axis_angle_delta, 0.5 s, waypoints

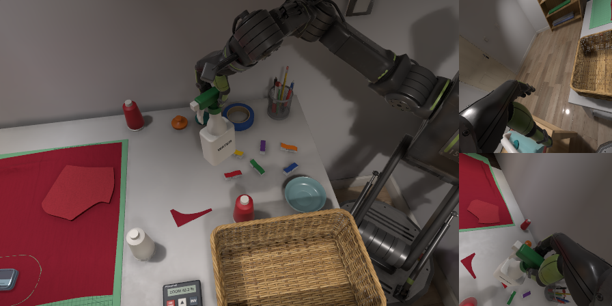R 409 -563 353, 1 1 -100, -11 -99 -1, 14, tips 16 28 124, 23 59 126, 6 55 124, -10 43 57, -22 42 52. L 419 62 328, 0 0 -100, -100 0 0, 96, tips 15 12 123, 21 -106 124, 4 -106 125, -13 -107 122, -28 -104 102. Camera 805 -218 864, -46 -36 -81, -60 80 -1

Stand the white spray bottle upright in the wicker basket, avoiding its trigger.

right position: 3.7 9.4 0.1; rotation: 0.01 0.00 1.00 21.6; gripper: 0.1; thumb: 0.1 0.8 -0.2; index: -0.1 -0.8 -0.3; middle: 0.0 -0.1 0.0; ring: 0.1 0.0 -0.1; little: 0.0 0.0 -0.1
left position: 0.0 0.0 0.0
